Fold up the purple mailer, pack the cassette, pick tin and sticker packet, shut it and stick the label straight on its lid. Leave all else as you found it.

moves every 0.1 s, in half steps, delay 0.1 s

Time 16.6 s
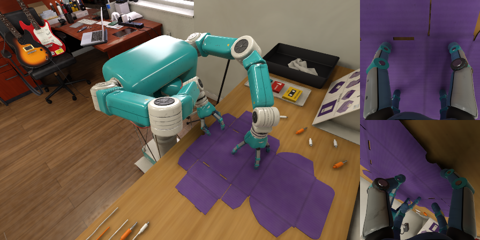C547 R531655380543581460568500573076t500455623i558500624m500545623r455500623e485588336 L568662351502600499600498503126t500574623i574500623m500426623r427500623e563586419

R515482484i456500492 Lt500493502m500506502
R516482482i455500491
R516482482i455500489
R515486486i455500489 Lt500493503i489500504
R509498492i457500489 Lt500492503
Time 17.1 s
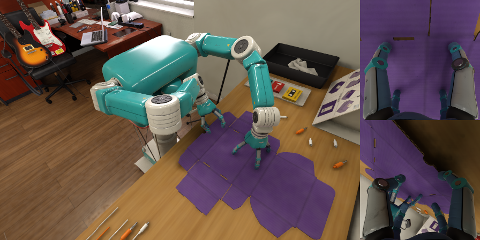C547 R531651380543581460568500573076t500455623i551500623m500545623r455500623e484585335 L568662351502600499600498503126t500574622i574500622m500427623r427500623e563586419

R503514497
R494530505i472500492 Li489500505m500506503
R486536512i488500498 Lt500492504i488500505
R482532518i514500507 Lt500491504m500507503r504500502
R485522514i529500510e513506519
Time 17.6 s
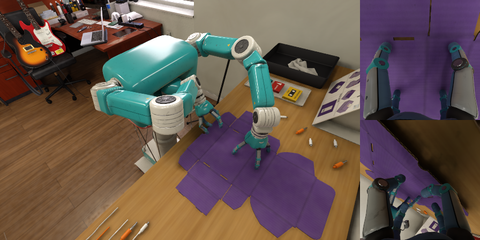C547 R528655382544579458569500572076t500455623i511500613m500545623r455500623e487588338 L568662351502600500600498503126t500574623i574500623m500427623r427500623e563586419

R494512506i530500508e507504511
Ri523500504e503502505 Li488500504
Lt500491503
Li487500504
Ri502500500 Lr504500501
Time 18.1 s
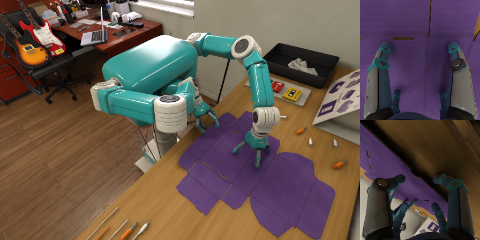C547 R526658384545579457569500572076t500455623i543500624m500545623r455500623e488589340 L568662351502600500600498503126t500573623i574500623m500427623r427500623e563586419

hold
R503502497
R506502495 Lt500490503
R506502495 Li486500505m500508503
hold
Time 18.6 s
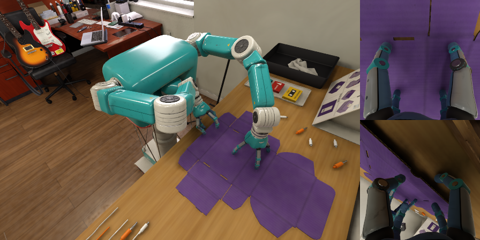C547 R526658384545579458569500572076t500455623i545500624m500545623r455500623e488589340 L568662351502600500600498503126t500573623i574500623m500427623r427500623e563586419

Lt500490503
hold
R506500494
R513502483500498500500 Lt500489503r505500502
R521504473 Li485500504
